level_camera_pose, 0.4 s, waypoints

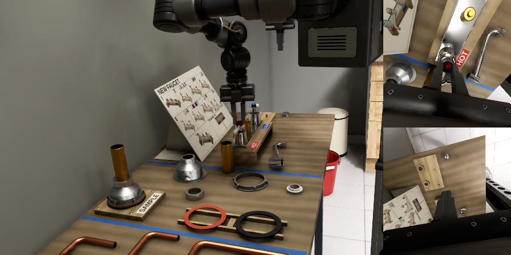R 344 234 1563, -1 100 0, 92 1 -38, 0. L 119 412 1209, 0 100 0, 98 0 -22, 17. Base. Camera 553, -3 33 94, 99 10 0
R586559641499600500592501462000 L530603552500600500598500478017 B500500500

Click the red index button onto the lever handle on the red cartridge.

R586559641500600500592500462000 L530606552500600500598500478000
